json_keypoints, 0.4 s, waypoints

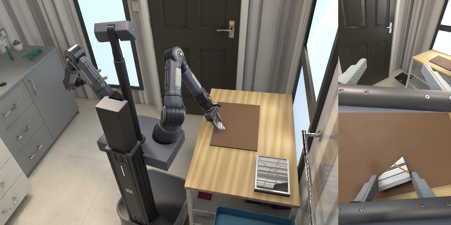R 336 -374 800, 2 -49 -87, -100 -4 0, 66. L 275 415 1074, 83 -56 -7, -56 -83 3, 110. Base. Camera -982 -775 2060, 67 38 -64, 42 -90 -10
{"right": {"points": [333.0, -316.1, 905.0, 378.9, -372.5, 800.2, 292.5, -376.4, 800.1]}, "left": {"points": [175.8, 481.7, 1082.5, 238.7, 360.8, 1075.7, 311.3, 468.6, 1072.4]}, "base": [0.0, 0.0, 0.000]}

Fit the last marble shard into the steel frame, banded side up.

{"right": {"points": [322.0, -326.3, 938.6, 365.7, -382.0, 834.3, 289.0, -388.0, 833.8]}, "left": {"points": [175.9, 481.6, 1082.5, 238.8, 360.7, 1075.7, 311.3, 468.5, 1072.5]}}
